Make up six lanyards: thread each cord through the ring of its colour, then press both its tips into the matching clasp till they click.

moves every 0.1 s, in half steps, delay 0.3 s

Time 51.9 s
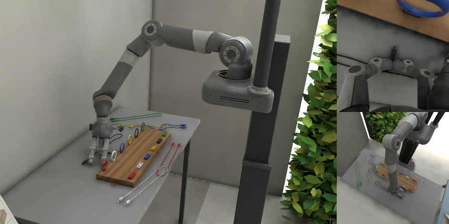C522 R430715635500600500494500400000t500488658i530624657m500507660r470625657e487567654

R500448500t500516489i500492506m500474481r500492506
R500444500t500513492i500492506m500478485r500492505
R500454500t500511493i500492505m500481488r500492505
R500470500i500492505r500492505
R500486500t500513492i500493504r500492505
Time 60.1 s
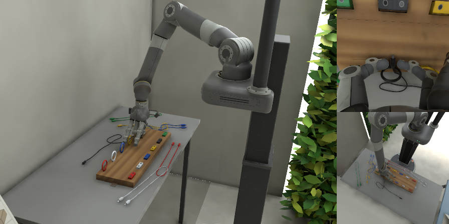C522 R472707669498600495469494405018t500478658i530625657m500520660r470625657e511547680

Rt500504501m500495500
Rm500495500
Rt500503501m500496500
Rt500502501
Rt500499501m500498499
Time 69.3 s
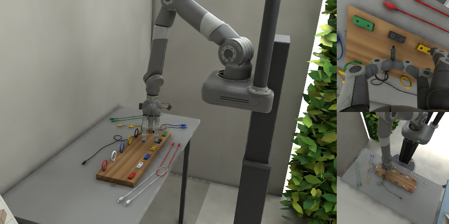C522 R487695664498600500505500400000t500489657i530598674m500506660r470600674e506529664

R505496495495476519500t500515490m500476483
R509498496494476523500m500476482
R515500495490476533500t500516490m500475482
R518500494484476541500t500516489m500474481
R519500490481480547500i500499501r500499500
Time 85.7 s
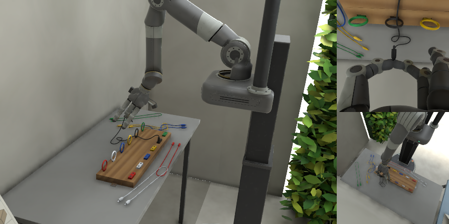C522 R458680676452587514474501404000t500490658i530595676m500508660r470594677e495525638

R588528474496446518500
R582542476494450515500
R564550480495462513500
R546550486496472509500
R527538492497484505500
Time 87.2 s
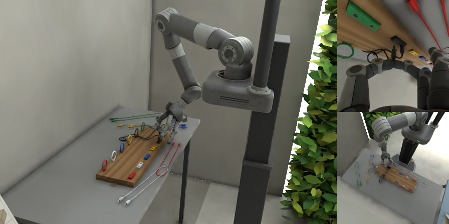C522 R497694665438571468546500411000t500490658i530595676m500508660r470594677e501554673

R502506499
R503510497
R501512494
R499512494
R495510495
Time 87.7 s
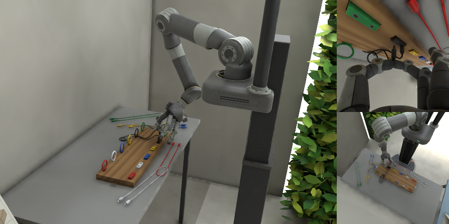C522 R497694665438571468546500411000t500490658i530595676m500508660r470594677e501555673

R493508496
R493506496
R493506496
R497506497500500502500t500521484i500498501m500466472r500498501
R502506500497500503500t500518487i500494502m500470477r500494502
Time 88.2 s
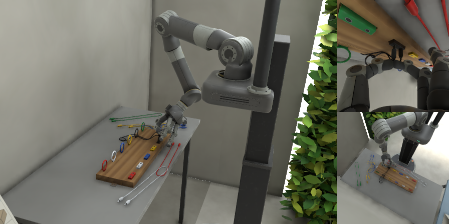C522 R496697663438571468546500411000t500490658i530595676m500508660r470594677e501558674

R511504507496500507500t500515490m500474482
R517502508493500513500t500516489i500497501m500473481r500497501
R519504508493500513500t500519487i500501499m500470477r500502499
R517508508493500511500t500521484i500503499m500467473r500504499
R511508507i500504498r500505498
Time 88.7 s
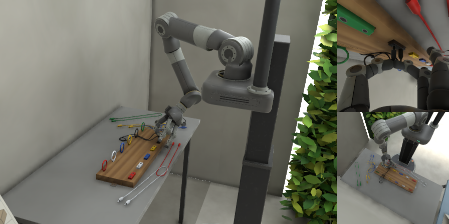C522 R495698663436569466547500412000t500490658i530590678m500508660r470590678e502560676

Ri500505498m500466472r500505498
R500506500t500522484i500504498
Rt500522483i500503499m500465471r500503499
hold
R500508500m500464470
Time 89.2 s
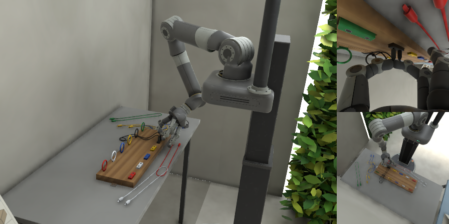C522 R499698664431562463547500412000t500490658i530593677m500508660r470593677e508564682

R498512500t500523482m500464469r500499500
R498518500i500499500
R500524502t500524481m500463468
R500524500r500499500
R502524500t500522484m500465472
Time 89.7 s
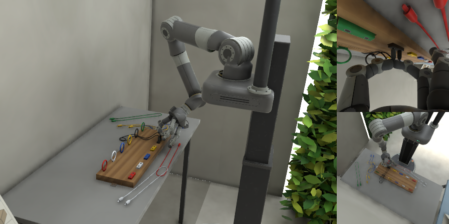C522 R499698664431562463547500412000t500490658i530597675m500508660r470597675e508565683

Rt500520486i500501500m500468476r500501500
R504524501t500518488i500503499m500471479r500503499
R504522501t500516490i500504498m500473482r500505498
R504514501500502500500t500514491i500505497m500476485r500505497
R502504500t500512493i500506497m500480488r500506497e500510500
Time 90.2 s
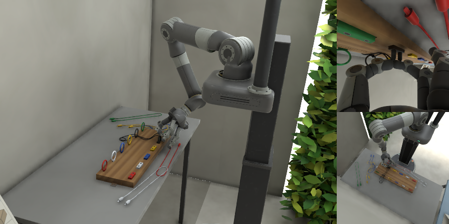C522 R498699664431562463547500412000t500490657i530596675m500508659r470595676e508566683

R502496500t500510494i500507496m500483490r500507496
R502488500t500510494i500507496m500484490r500507496
R500490500i500506497m500483489r500506497
Rt500511493i500503498m500482489r500503498
Ri500498502m500482488r500498501
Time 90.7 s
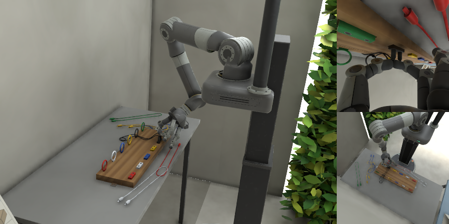C522 R498699665431562464547500411000t500489658i530603672m500508660r470603672e507565682

Rt500512492i500493504m500481487r500494503
Ri500492505m500480487r500492505
R500500498i500494503
R500502498t500507494i500503498m500487491r500502499
R499504498498500500500t500497498i500516490m500501497r500515490
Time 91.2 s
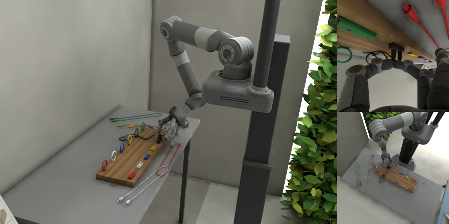C522 R498698665430562464546500411000t500489658i530606671m500508661r470606670e508564682

Rt500490499m500510499r500518488
R500502500t500490500i500516489m500512500r500518487
Rt500491500i500511491m500512501r500511491
R502498500t500496500m500505501r500507494
R502494500
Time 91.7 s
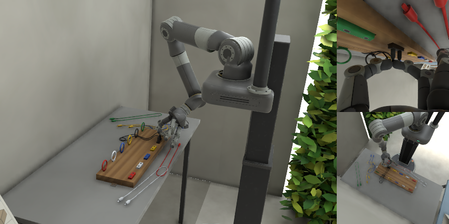C522 R498698664430562463546499411000t500486657i530614666m500510659r470612666e508565682

R505490503i500503497
R509482504
R509478506
R502482509500502500500i500504496
R491486510500506500500
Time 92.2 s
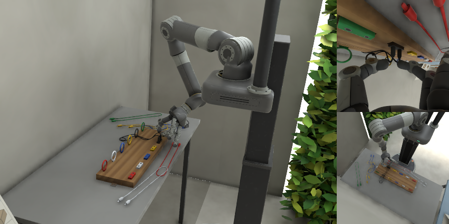C522 R499697665430562463546499411018t500478657i530622659m500520660r470624657e508564682

R479484518503514497500
R471478526504526493500
R468478530502538490500
R466482533503548486500
R466488533504554484500
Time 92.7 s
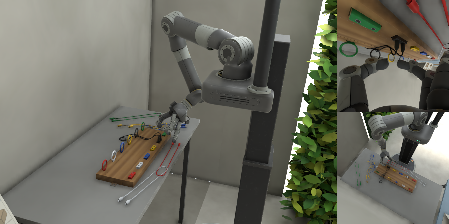C522 R499692667429562466543500410018t500478657i530622659m500520660r470624657e509558682

R466492531502556484500
R466496529500556484500
R468496531498558483500
R466496531497558485500
R466496529495556485500
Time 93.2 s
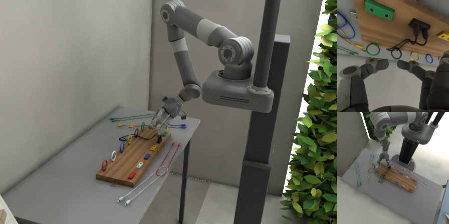C522 R489688676430571498502499400018t500478657i530622659m500520660r470624657e507543675

R466498531493556484500
R466498533491558486500
R466500531491556488500
R464500531491556488500
R464498532488556489500
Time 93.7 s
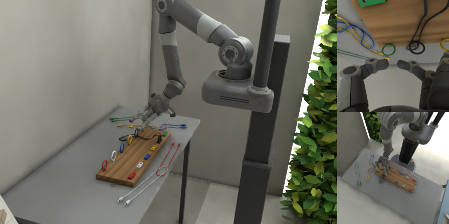C522 R480687687452582531445499416018t500478657i530622659m500520660r470624657e500533659

R464498532486556490500
R466500533485558492500
R466502533485556492500
R464502532485556494500
R464502532486556499500
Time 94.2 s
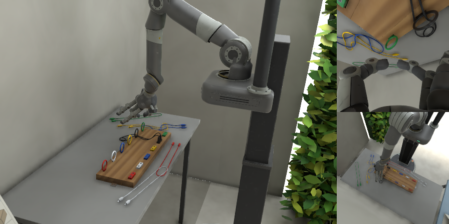C522 R472687695478589540412499452018t500478657i530622659m500520660r470624657e494530643

R466504533485556501500
R469506534485556501500
R470508532485556503500
R470508532485556505500
R472512532486556507500
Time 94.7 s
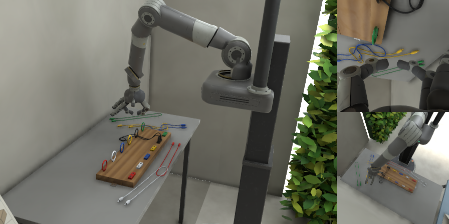C522 R462688705503595530401499511018t500478657i530622659m500520660r470624657e484543630

R470516530486556509500
R473520527487554511500
R475524527489554512500e507550541
R476532525491552512500
R476538523493548513500
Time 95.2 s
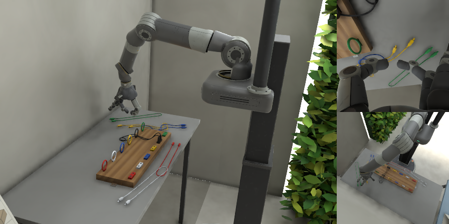C522 R453691713510599512421501562018t500478657i530622659m500520660r470624657e482559638

R480538522495538511500
R484538517496528509500
R489528512499516506500
R494518507501506504500
R495508503
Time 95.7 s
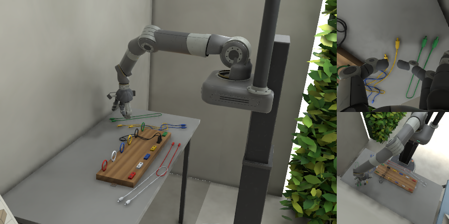C522 R447700719503600501458501591018t500478657i530622659m500520660r470624657e484574649

hold
hold
hold
R500508500500506500500
R500520500500512500500
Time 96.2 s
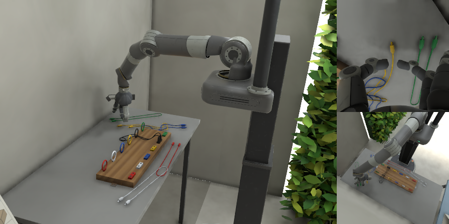C522 R445705721500600500465500594018t500478657i530622659m500520660r470624657e485578652

R500532500500518498500
R500536500500520498500
R500532500500512500500
R500524500t500504500i500503498m500496500
R500516500501502502500t500505500m500495500
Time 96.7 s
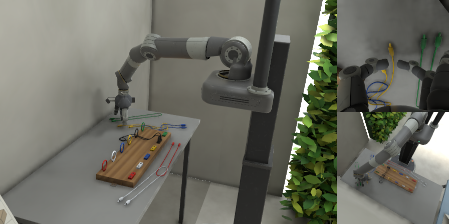C522 R445710721501600500475500597018t500478657i530622659m500520660r470624657e486583652

R500510500m500495500
R500504500500500500500t500504500m500495500
Rm500495500
Rt500503500
Rt500503500m500496500
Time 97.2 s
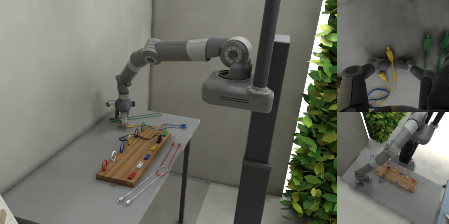C522 R444715721500600500479500598009t500482657i530624657m500515660r470624657e487588653

Rt500504501m500496501
Rm500496501
Rt500504501m500496501
Rt500504500m500495500
Rt500505500m500494500
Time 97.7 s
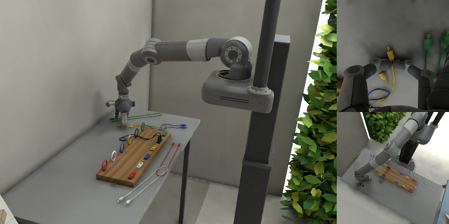C522 R445715721500600500479500598000t500486658i530625657m500509660r470625657e487588653

Rt500501499m500498499
R500502498t500510493i500496503m500483489r500497503
R500496498t500520486i500493506m500470476r500494505
R500478498t500526480i500493506m500462465r500493506
R500460500t500523483i500492506m500466470r500492506
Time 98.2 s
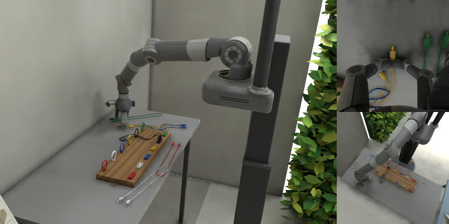C522 R444714721500600500479500598000t500488659i530624657m500508661r470625657e487588653

R500448500t500519486i500492506m500469476r500492506
R500444500t500516488i500492506m500473480r500492506
R500452500t500513491i500492505m500478485r500492505
R500468500i500492505m500477484r500492505e494482490
R500486500i500492505r500492505
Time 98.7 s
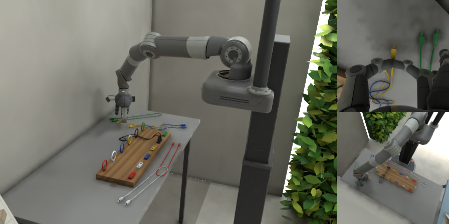C522 R445705721500600500479500598000t500489658i530613666m500508661r470614665e485581652

Ri500492505r500492505
Ri500492504r500492505
Ri500494503r500491504
Ri500496502r500494503
Ri500496502r500496502
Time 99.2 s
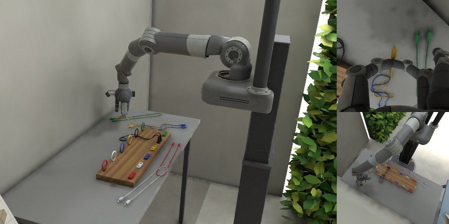C522 R444699721500600500479500598000t500489659i530602673m500508661r470603672e484575650

R501500496i500497501r500498501
R501498488500498500500
R499496477501490502500
R500496465503480503500
R498494454503468505500
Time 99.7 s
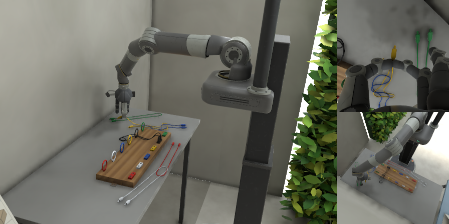C522 R445699721500600500479500598000t500489659i530595676m500508661r470595676e484575649

R499496451502456509500t500516488m500474480
R501498453504448511500t500519487m500470477
R502500455504442511500t500521484m500467473
R502500457501440513500t500523482m500464469e516452520
R501500459499442512500t500525480m500462465
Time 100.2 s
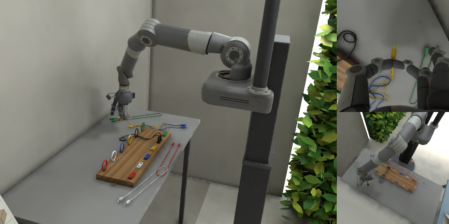C522 R444699711495600502456496590000t500489659i530594676m500508661r470594677e483565644

R501500459497442512500
R501500459495440511500
R499500461495440511500
R499500461493440511500
R501500459491440510500
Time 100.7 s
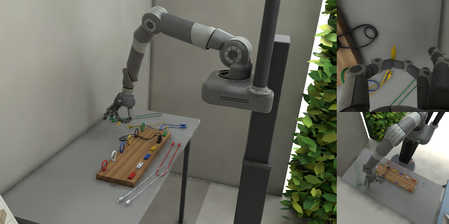C522 R444699698483598496413487547000t500490658i530594676m500507661r470594677e488552650

R501500459489440510500
R501500461489442510500
R501502461490442508500e508518520
R501502459488440505500e500524510
R499502459486440505500
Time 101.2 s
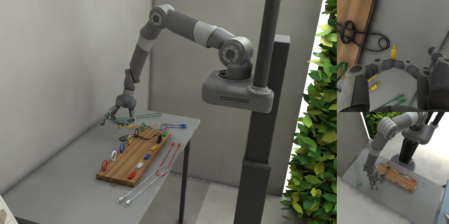C522 R444699686480595478403478492000t500490658i530594676m500507661r470594677e495549662

R499502461487442503500
R501502461487442501500
R499500459487440501500
R501502459487440501500
R500502457488444499500
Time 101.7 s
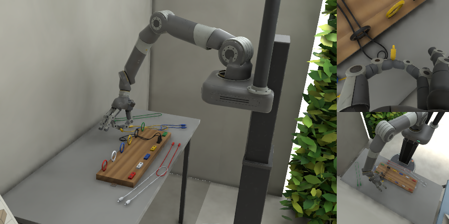C522 R445699675492592461420470448000t500490658i530594676m500507661r470594677e496555666

R500504457488446497500
R500504455491454496500
R501506453493466496500
R500504463497478497500e482516471
R502502476498490500500e489502479
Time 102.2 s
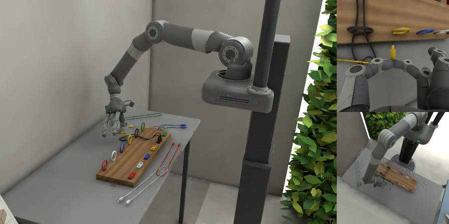C522 R445699662519586453463461415000t500490658i530594676m500507661r470594677e492566663

R499500485498498500500e494502490
Re500500498
hold
R500500500
hold
